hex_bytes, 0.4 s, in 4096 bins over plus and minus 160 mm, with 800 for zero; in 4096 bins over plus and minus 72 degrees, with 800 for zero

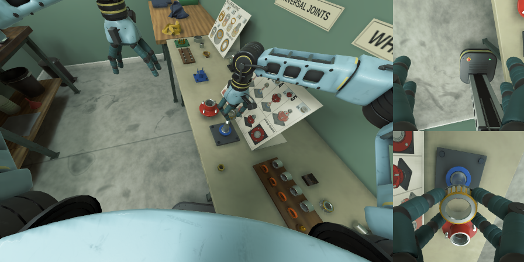R 141 411 358, 0 100 0, -91 0 -41, 31, tips 19 -24 130, 19 24 130, -19 23 130, -19 -24 130. L -196 248 412, 0 100 0, 100 0 -10, 112, tips 19 66 131, 19 -66 131, -19 -66 131, -19 66 131. Base. Head 6 57. Camera 571, 0 84 55, 100 0 0

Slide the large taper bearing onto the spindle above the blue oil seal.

7F97FF9A5800800800DAD800800800800800800800800800800800800800800800800800800000800800800800800800800800800800800800800800800800800
